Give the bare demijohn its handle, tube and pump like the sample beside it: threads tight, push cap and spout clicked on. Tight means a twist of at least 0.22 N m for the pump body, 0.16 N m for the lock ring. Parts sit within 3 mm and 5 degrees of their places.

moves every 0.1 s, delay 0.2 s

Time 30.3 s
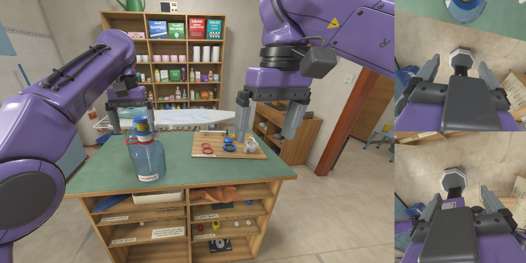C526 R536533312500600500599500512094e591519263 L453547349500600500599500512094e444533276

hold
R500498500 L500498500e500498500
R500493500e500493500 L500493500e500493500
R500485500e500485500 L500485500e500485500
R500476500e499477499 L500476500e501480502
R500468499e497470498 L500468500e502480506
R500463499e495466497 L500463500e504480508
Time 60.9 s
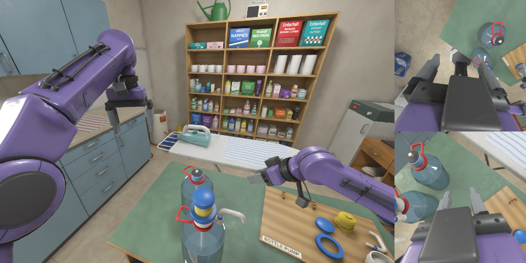C526 R558595348464574557585501552053e632574257 L453547349500600500599500512094e444533276

R584515467483531494500
R583516465483530495507
R583516464483530497500
R582517463482530498508e501515470
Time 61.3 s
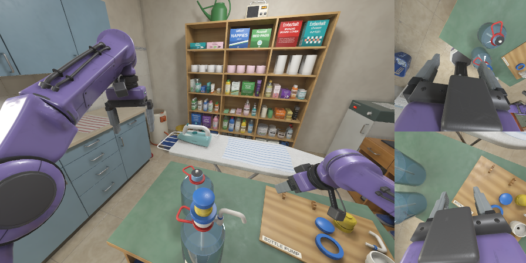C526 R584599339487585552598501522068e635581246 L453547349500600500599500512094e444533276

R581519461482530500500
R580520460482530501506
R578522460482530502500
R577523460483530503500
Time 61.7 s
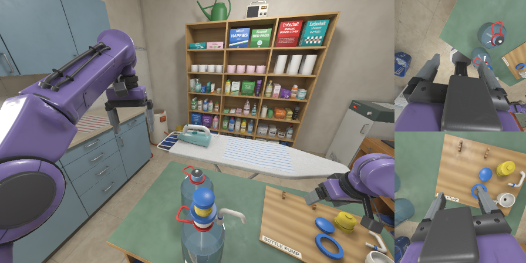C526 R609605328502593538600501490082e635588237 L453547349500600500599500512094e444533276

R575527460483530505500
R573531461484529506500
R568538463485528507500
R561543466487527507500
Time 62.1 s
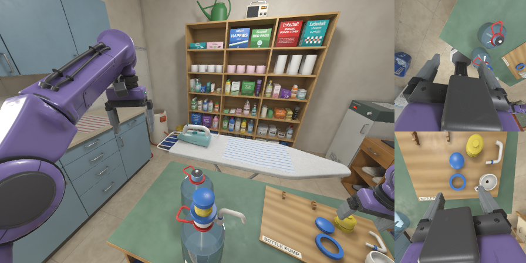C526 R632612316507598519592501460082e634590229 L453547349500600500599500512094e444533276

R548546473489523506500
R535545480492518505500
R521538488494511504500
R511528493497507502500
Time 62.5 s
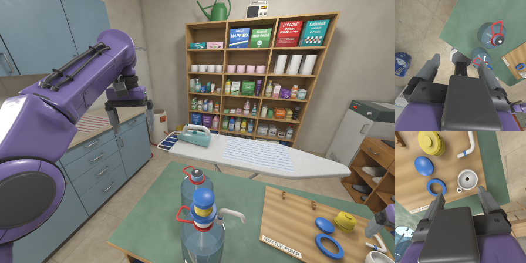C526 R648623307503600506579501438082e633591224 L453547349500600500599500512094e444533276

R504517497
hold
hold
R500500500
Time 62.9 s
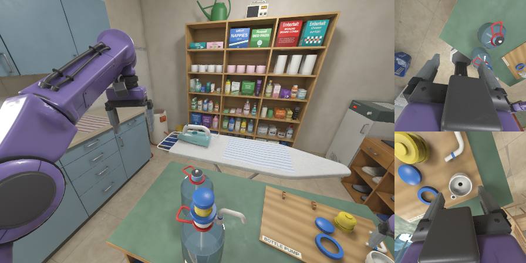C526 R654633304500600500572500431082e633591223 L453547349500600500599500512094e444533276

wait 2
R500506500
R500514500
R500525500e498509499
R499531500500499500500
R500530500
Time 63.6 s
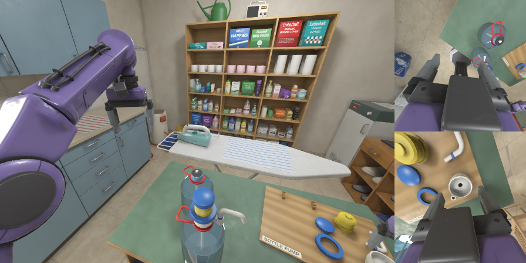C526 R654635304501600500572500430082e633592223 L453547349500600500599500512094e444533276

R499523499
R500514499
hold
hold
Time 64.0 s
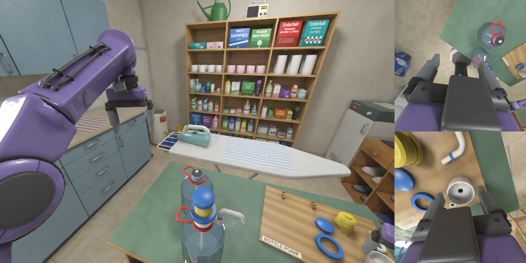C526 R654643304500600500572500431082e632594223 L453547349500600500599500512094e444532276

hold
hold
R500499500500500500473
hold
hold
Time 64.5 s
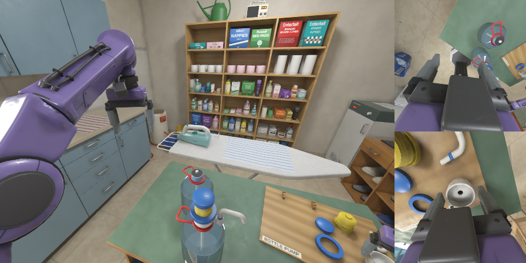C526 R654646304501600500572500431082e632595222 L453547349500600500599500512094e444532276

hold
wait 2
R499494500500499500500
R499486500500497500500
R499471500500491500500
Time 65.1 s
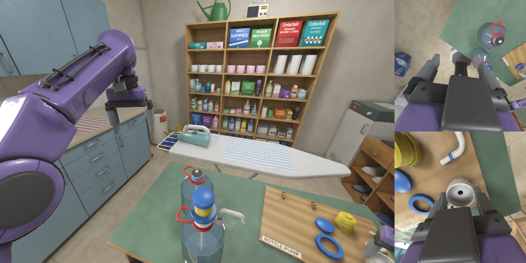C526 R654646304501600500572500431067e632595222 L453547349500600500599500512094e444532276

R500459500500484500500
R499450500500477500500
R497448501499471500500
R489451504499465500500
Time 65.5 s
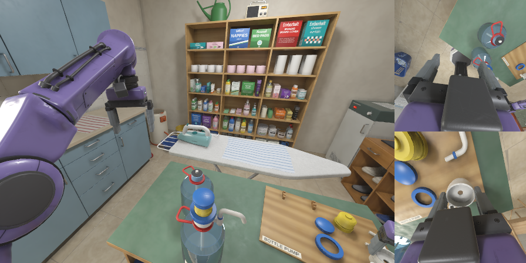C526 R653639304501600501577500436067e633594223 L453547349500600500599500512094e444532276

R481456509499460500500e503494513
R471462513500455500500
R463466516500452500500
R458470518500450500500
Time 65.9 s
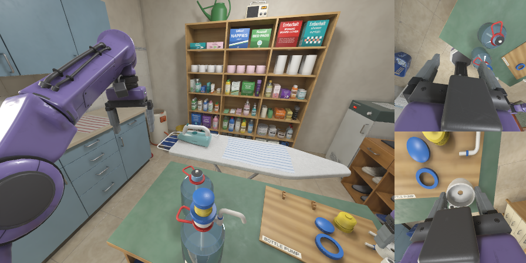C526 R651624305500600500594500465067e634590225 L453547349500600500599500512094e444532276

R454473520499449500500
R453475521499449500500
R452477521500449500500
R451478521500449501500
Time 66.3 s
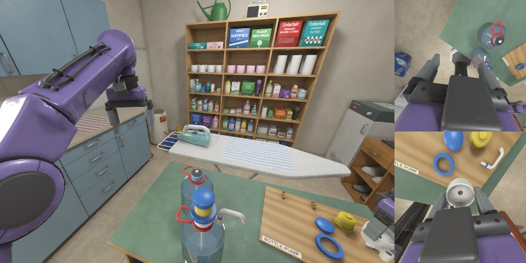C526 R638613311500600500597499523067e635588231 L453547349500600500599500512094e444532276

R450479521500449501500
R449480522500449500500
R448481522500449500500
R448481522500450500500
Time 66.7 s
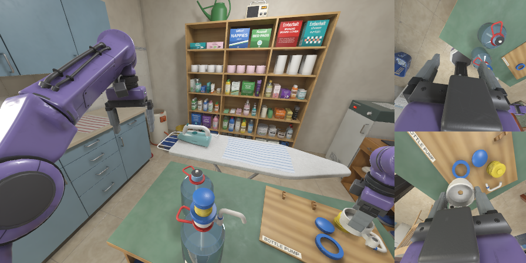C526 R623607317500600500572500570067e635584239 L453547349500600500599500512094e444532276

R448482522500450500500
R448482523500450500500
R447483523500449500500
R447483523500449501500
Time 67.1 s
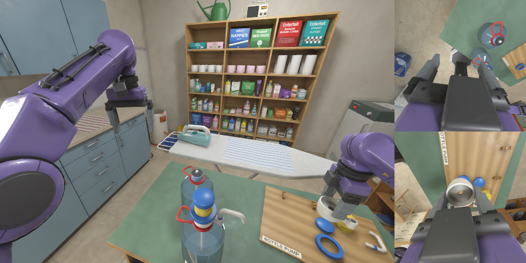C526 R607601324501600500526500597067e634578250 L453547349500600500599500512094e444532276

R446483522500449501500
R446484522500449501500
R446484522500450500500
R446485522501450500500
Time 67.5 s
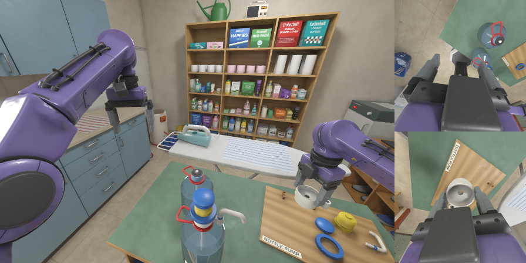C526 R591596331500600500472501596067e630571261 L453547349500600500599500512094e444532276

R446486522501450500500e473487540
R445487522501449501500
R445488522500449501500
R444488522500449501500
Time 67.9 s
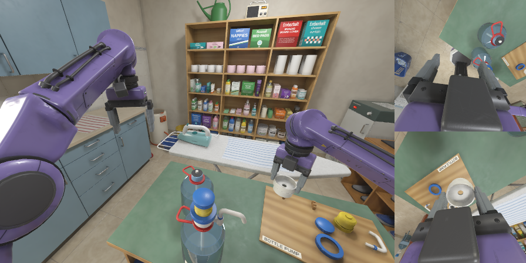C526 R575591338501600500427501569067e623564273 L453547349500600500599500513094e444532276

R444489521500449500500
R443490520500449500500e459499538
R443491520500450500500e457498535
R443492520500450501500e455499533
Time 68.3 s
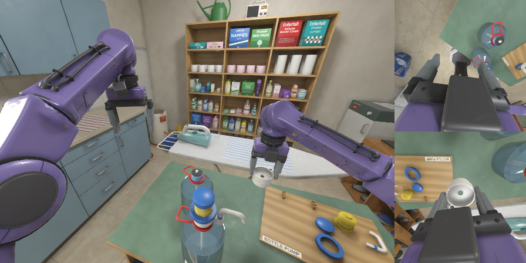C526 R560588344500600500404500528067e613561285 L453547349500600500599500512094e444533276

R443493520501450501500e453495529
R442494520501450501500e451496526
R441495519501450500500e447493523
R441496519501450500500e444496521
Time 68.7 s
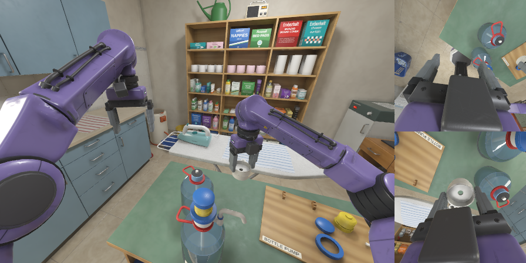C526 R540585351500600499405500469067e599561296 L453547349500600500599500512094e444533276

R440497518501450500500e442496517
R441499518501450500500e440501515
R442500517501452500500
R448502514501457500500
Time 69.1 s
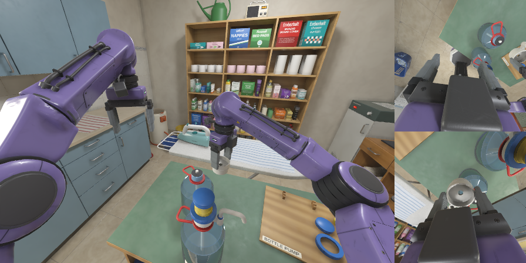C526 R522584357500600499434500425067e582559303 L453547349500600500599500512094e444533276

R455503512500464500500
R466503508500473500500
R477503506500482500500
R488501503501490500500
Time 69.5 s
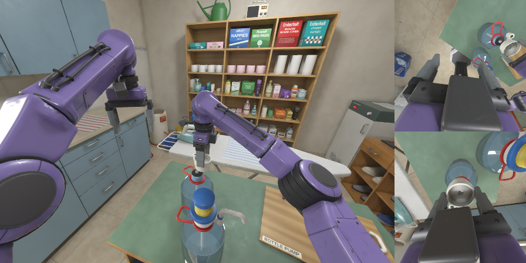C526 R506585361500600500473500404067e564560306 L453547349500600500599500512094e444533276

R495500502
hold
hold
hold
